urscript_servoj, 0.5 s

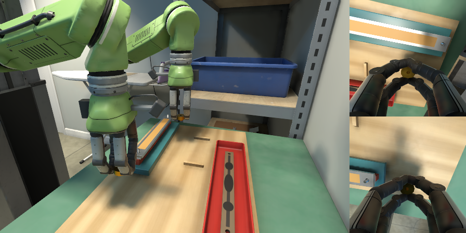R joints 7 -32 74 59 136 126 -148, 436 -240 72, 0 1 -100, 12 -99 0, 0, tips 20 -3 145, 18 3 145, -18 2 144, -18 -3 145. L joints -24 15 21 76 124 143 62, 513 7 90, 1 -1 -100, -8 100 -1, 0, tips 20 2 145, 18 -4 145, -18 -2 144, -18 4 145. Torso joints 808. Base. Camera 598 -518 297, -18 91 -37, 98 19 -1
servoj([0.1209, -0.5666, 1.2982, 1.0353, 2.3702, 2.1990, -2.5862]) # right
rq_move(255) # right
set_thumb([0.020, -0.003, 0.145]) # right
set_index([0.018, 0.003, 0.145]) # right
set_middle([-0.018, 0.002, 0.144]) # right
set_ring([-0.018, -0.003, 0.145]) # right
servoj([-0.4130, 0.2597, 0.3612, 1.3191, 2.1623, 2.4996, 1.0862]) # left
rq_move(255) # left
set_thumb([0.020, 0.002, 0.145]) # left
set_index([0.018, -0.004, 0.145]) # left
set_middle([-0.018, -0.002, 0.144]) # left
set_ring([-0.018, 0.004, 0.145]) # left
set_torso([0.808])
set_base([0.000, 0.000, 0.0000])

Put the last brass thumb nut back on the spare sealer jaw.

servoj([-0.0018, -0.6620, 1.3750, 1.0837, 2.3380, 2.2492, -2.6813]) # right
set_thumb([0.018, 0.016, 0.134]) # right
set_index([0.018, -0.026, 0.126]) # right
set_middle([-0.018, -0.024, 0.127]) # right
set_ring([-0.018, 0.025, 0.127]) # right
servoj([-0.3194, 0.1070, 0.3502, 1.5588, 1.9986, 2.6988, 1.7999]) # left
set_thumb([0.019, -0.018, 0.134]) # left
set_index([0.018, 0.025, 0.127]) # left
set_middle([-0.018, 0.024, 0.127]) # left
set_ring([-0.018, -0.024, 0.127]) # left
set_base([0.000, 0.000, -0.0001])
